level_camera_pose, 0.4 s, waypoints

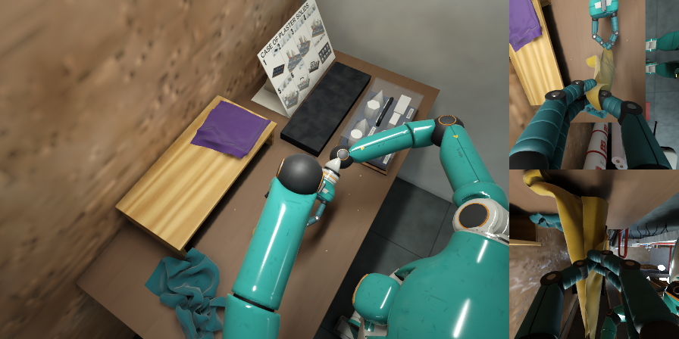R 100 963 388, -57 35 -75, 81 7 -58, 0, tips 0 -5 143, 12 -2 144, -12 5 147. L 39 705 320, -7 98 21, 68 20 -71, 0, tips 0 0 143, 12 -5 147, -12 -4 148. Base. Camera 1121, -3 86 51, 100 4 0
R525741347443535425581507442000t500500500i500500500m500500500 L510676330493598521568520429000t500500500i500500500m500500500 B500500500

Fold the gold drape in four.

R526735349443539428581509441000t500519488i500487492m500481490 L509673329493597522585517450000t500480487i500520489m500522488
